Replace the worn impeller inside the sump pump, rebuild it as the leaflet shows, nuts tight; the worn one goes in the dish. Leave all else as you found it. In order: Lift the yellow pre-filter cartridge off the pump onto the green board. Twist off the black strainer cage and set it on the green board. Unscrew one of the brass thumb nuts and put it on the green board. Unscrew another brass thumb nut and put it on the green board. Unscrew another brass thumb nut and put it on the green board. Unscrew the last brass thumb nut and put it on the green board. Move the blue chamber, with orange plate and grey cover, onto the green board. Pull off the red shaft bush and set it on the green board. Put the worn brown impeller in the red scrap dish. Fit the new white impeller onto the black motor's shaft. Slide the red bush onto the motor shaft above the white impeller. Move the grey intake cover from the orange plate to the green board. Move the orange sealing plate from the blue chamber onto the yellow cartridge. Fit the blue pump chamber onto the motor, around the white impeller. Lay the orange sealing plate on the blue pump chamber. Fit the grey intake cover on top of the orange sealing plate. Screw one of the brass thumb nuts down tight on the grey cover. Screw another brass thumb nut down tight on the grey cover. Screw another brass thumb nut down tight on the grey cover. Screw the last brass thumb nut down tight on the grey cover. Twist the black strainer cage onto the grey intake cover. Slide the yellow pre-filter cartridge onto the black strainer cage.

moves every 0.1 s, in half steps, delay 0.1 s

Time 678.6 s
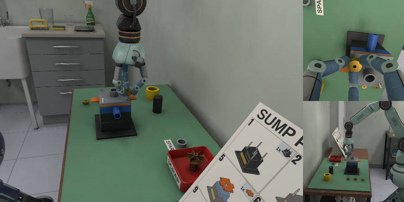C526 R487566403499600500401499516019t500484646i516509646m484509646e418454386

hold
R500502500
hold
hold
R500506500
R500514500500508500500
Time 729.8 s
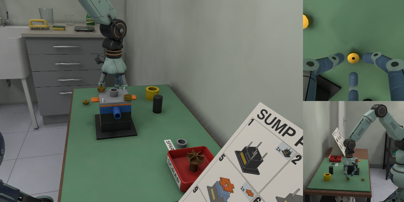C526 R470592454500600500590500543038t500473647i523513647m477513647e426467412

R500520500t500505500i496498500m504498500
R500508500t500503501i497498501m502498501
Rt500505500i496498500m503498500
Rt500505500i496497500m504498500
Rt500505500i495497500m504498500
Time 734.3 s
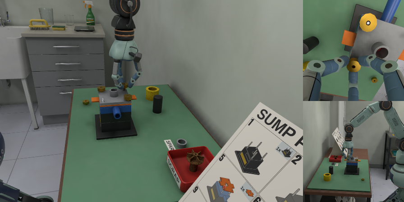C526 R483567421500600500400500499020t500483646i515509646m483509646e418455392

R500502500501592502500
R500502500498614501500t500507496i490495495m511493494
R500502500498618501500t500509496i489494494m512492493
R500502500500618500500i487494494m514491493
R500502500500618500500m513492493
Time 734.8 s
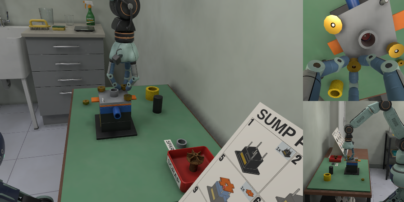C526 R482569421500600500437500578019t500483646i516508646m484510646e419455392

R500502500501618502500
R502502499501620502500
R502502499498618501500
R503502501498620501500
R503502501500620500500i485495493m512490493
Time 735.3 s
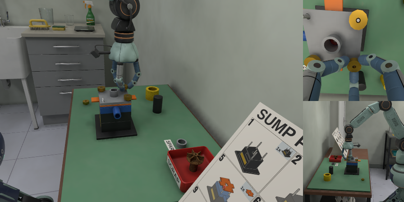C526 R482569421500600500541500591019t500483646i516508646m485510646e419455392

R502502499500618500500
R502502499500618500500
R503502498500618500500
R503500498500618500500
R503500498500620500500t500510495i485497493m511491494
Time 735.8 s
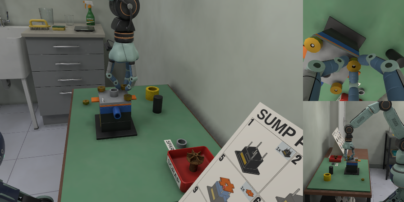C526 R482569421500600500600500505019t500483646i516508646m485509645e419455392

R502502499500620500500
R501502497500620500500
R501500497500618500500
R501500497500620500500
R501502497501620502500
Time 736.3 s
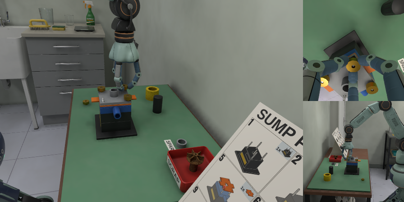C526 R482569422500600500558500419019t500482646i515508646m484508646e419455392

R501502497501618502500
R501500497498618501500
R501500497498608501500t500508497i490497496m510494495
R499500498500564500500t500503499i497499499m504498499
R499500498500514500500t500499500i501500500m500501500
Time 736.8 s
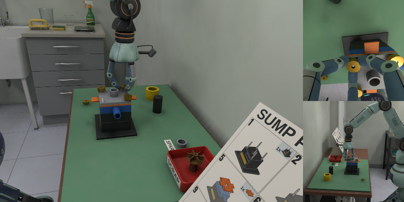C526 R483569421500600500450500413020t500482646i515509646m483508646e419455392

R499500498500478500500t500497500i503502500m498502500
R500498500500454500500
R500496500499422498500
R500494500499396498500
R500496500500384500500
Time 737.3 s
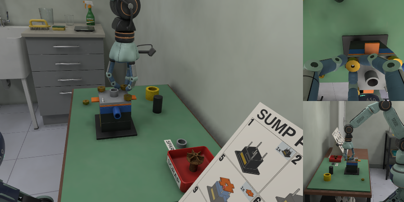C526 R483568421500600500480500402026t500479647i518510646m481510646e419455392

R500500500500380500500t500499500i501500500
R500500500502382499500
R500500500502382499500
R500500500500382500500i501501500m499501500
R500500500500380500500t500499500
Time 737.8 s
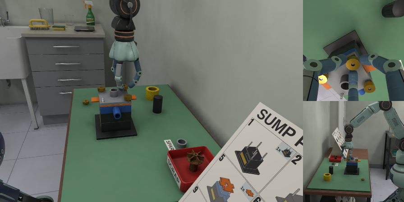C526 R482568421500600500585500447027t500478646i519510646m481510646e418455392

R500500500500380500500
R500500500499380498500i501501501
R500500500499380498500
R500500500500382500500
R500500500500380500500
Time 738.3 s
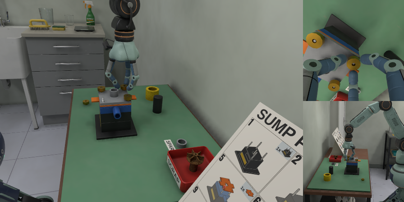C526 R482568421500600500585500553030t500477646i520512647m480511646e418455392

R500500500500380500500
R500500500500380500500
R500500500500382500500
R500500500500384500500
R500500500502382499500
